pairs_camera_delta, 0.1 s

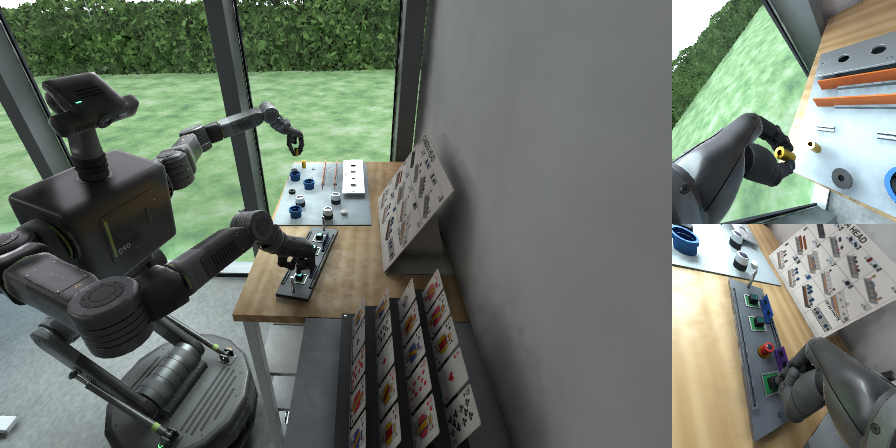R -98 125 920, 4 83 56, 82 -34 45, 0, tips 21 44 80, 17 47 124, 6 43 74, -10 40 66, -22 39 59. L -180 -323 1554, 3 83 55, -75 38 -54, 9, tips 16 -34 124, 24 -58 125, 6 -57 125, -10 -43 56, -22 -42 51. Base. Camera 654, -3 -83 -55

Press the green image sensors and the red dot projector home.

R: position x=-2 y=+6 z=+3 rotation rx=-0.4 ry=-0.3 rz=+0.4 thumb thumb_x=+0 thumb_y=+0 thumb_z=+0 index index_x=+0 index_y=+2 index_z=+0 middle middle_x=+0 middle_y=+0 middle_z=+0 ring ring_x=+0 ring_y=+0 ring_z=+0 little little_x=+0 little_y=+0 little_z=+0 | L: position x=+0 y=+0 z=+0 grip=-9 thumb thumb_x=+2 thumb_y=-19 thumb_z=-7 index index_x=-3 index_y=+13 index_z=-5 middle middle_x=+0 middle_y=+7 middle_z=-3 ring ring_x=+0 ring_y=+1 ring_z=+0 little little_x=+0 little_y=+0 little_z=+0 | base forward=+0 left=+0 turn_left=+0.0
